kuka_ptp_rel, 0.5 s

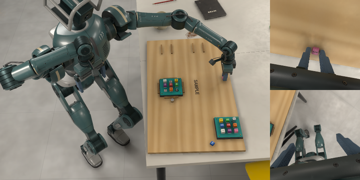R joints 141 41 -101 112 -46 98 -110, 322 -144 373, 0 0 -100, 0 -100 0, 110. L joints 83 55 -100 46 -81 76 36, 527 540 33, 0 0 -100, -72 69 0, 25. Torso joints 312. Base. Camera 1239 -591 1450, -53 38 -76, 66 75 -8

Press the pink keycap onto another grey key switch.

L: PTP_REL {A1 -0.59, A2 -0.29, A3 0.05, A4 -0.56, A5 0.18, A6 -0.45, A7 -0.31}
L: GRIP(0.0)
